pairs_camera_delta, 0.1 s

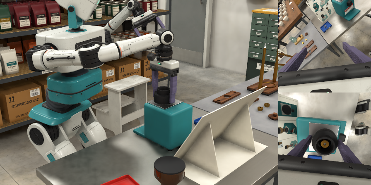R 105 18 1422, 2 93 35, -64 -26 72, 92. L 92 -312 1888, 48 80 -37, -87 47 -11, 128. Base. Camera 729, -1 -93 -36

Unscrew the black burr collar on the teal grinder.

R: position x=+1 y=+0 z=+0 rotation rx=+0.2 ry=-0.2 rz=+0.1 grip=-20 | base forward=+0 left=+0 turn_left=+0.0
